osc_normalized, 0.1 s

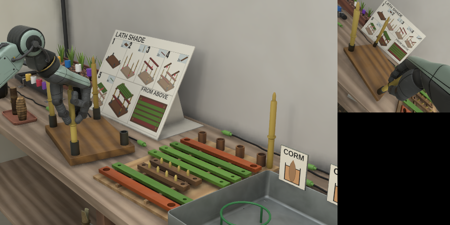R 462 66 137, 0 -2 -100, 99 17 0, 6, tips 20 44 148, 31 70 150, 8 68 149, -13 52 67. Base. Camera -71 -1100 585, 56 76 -33, 80 -60 -1

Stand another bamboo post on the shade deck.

[0.000, 0.000, 0.000, 0.000, 0.000, 0.000, 0.89, 0.000, 0.000, 0.000, 0.000, 0.000, 0.000, 0.000, 0.000, 0.000, 0.000, 0.000, 0.000, 0.000, 0.000, 0.000]
